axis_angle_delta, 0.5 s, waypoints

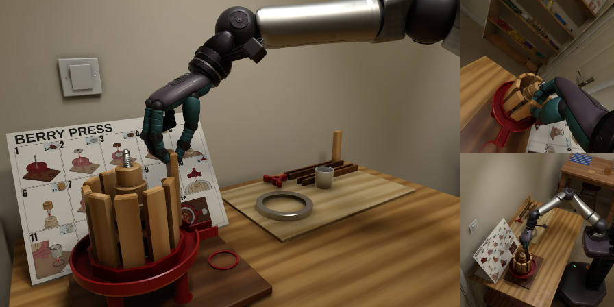R 598 213 252, 4 13 -99, 31 94 13, 7, tips 15 36 124, 23 59 125, 6 57 125, -11 43 56, -22 42 51. Base. Camera 187 526 402, 64 -71 -29, -75 -66 -3

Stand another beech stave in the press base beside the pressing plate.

position: 0.0 0.0 -0.2; rotation: 0.13 -0.40 0.91 1.1; gripper: 0.0; thumb: 0.0 2.0 -0.8; index: -0.2 -0.9 -0.3; middle: -0.1 -1.1 -0.6; ring: 0.0 0.0 0.0; little: 0.1 -0.2 0.1
base: 0.0 0.0 0.0
